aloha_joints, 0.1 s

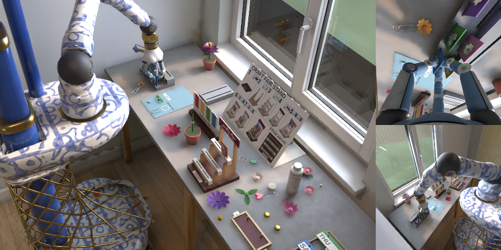R joints -61 63 -34 94 43 37 6, 463 274 62, 4 -8 -100, 100 0 4, 9, tips 0 -13 147, 10 6 147, -11 7 147. Torso joints 501. Base. Camera -213 -1244 1320, 35 64 -69, 88 -48 0
[-1.064, 1.102, -0.585, 1.644, 0.758, 0.646, 0.112, 0.06, 0.000, -0.013, 0.147, 0.010, 0.006, 0.147, -0.011, 0.007, 0.147, 0.501, 0.000, 0.000, 0.000]

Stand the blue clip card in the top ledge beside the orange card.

[-1.064, 1.102, -0.585, 1.644, 0.758, 0.646, 0.111, 0.00, 0.000, -0.002, 0.142, 0.001, 0.000, 0.140, 0.001, -0.001, 0.140, 0.501, 0.000, 0.000, 0.000]
